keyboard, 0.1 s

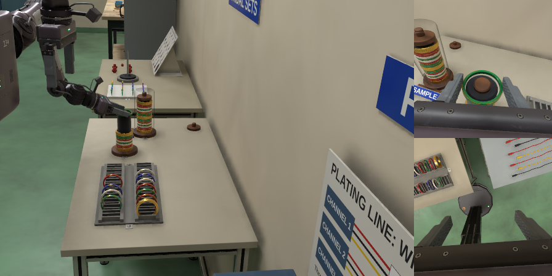R -324 310 1074, 0 100 0, -6 0 -100, 110. L -313 679 1862, 84 41 36, 40 1 -92, 68. Base. Camera 858, 2 39 92, 100 -5 0

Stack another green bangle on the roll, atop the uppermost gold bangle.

L> f12 x8
